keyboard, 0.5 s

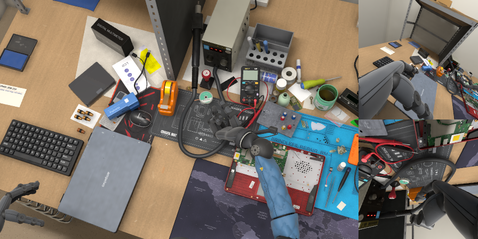R -18 1424 585, -44 -18 88, -53 84 -10, 21, tips 17 20 123, 26 72 125, 6 44 75, -13 41 67. L -539 1298 256, 84 52 18, 31 -17 -94, 96, tips 17 13 122, 29 -106 123, 6 -107 125, -18 -107 121. Camera 1561, -9 93 36, 100 10 0

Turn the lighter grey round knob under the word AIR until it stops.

R> f34 w105 e2 x1
